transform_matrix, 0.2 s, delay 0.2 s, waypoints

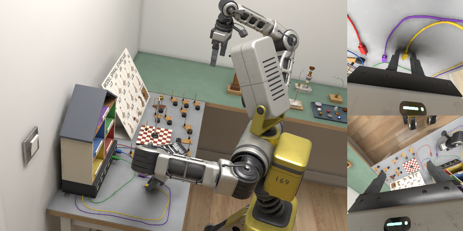R 313 -255 474, 0 0 -100, 0 100 0, 110. L 403 82 16, 41 11 -91, -25 97 0, 29. Base. Camera -43 1219 1142, 27 -80 -54, -91 -39 12
right matrix: -1.000 0.002 0.001 0.313 0.002 1.000 0.000 -0.255 -0.001 0.000 -1.000 0.474; gripper: 0.110
left matrix: -0.879 -0.248 0.407 0.403 -0.223 0.969 0.108 0.082 -0.421 0.004 -0.907 0.016; gripper: 0.029
base: 0.000 0.000 0.000

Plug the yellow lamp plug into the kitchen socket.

right matrix: -1.000 0.002 0.001 0.314 0.002 1.000 0.000 -0.254 -0.001 0.000 -1.000 0.474
left matrix: -0.873 -0.255 0.415 0.403 -0.232 0.967 0.106 0.082 -0.429 -0.004 -0.903 0.016; gripper: 0.000
